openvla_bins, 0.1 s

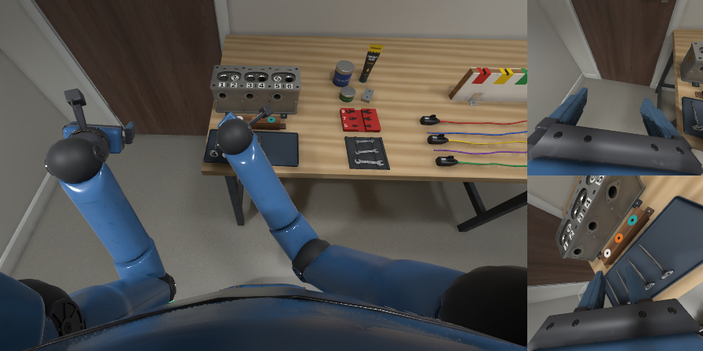R -69 -138 732, -4 -26 96, 72 66 21, 38. L -379 -117 603, -31 -41 86, 94 0 34, 94. Camera 671, 0 -51 -86

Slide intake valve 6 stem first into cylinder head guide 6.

128 140 129 131 138 103 102 128 128 128 128 128 128 255
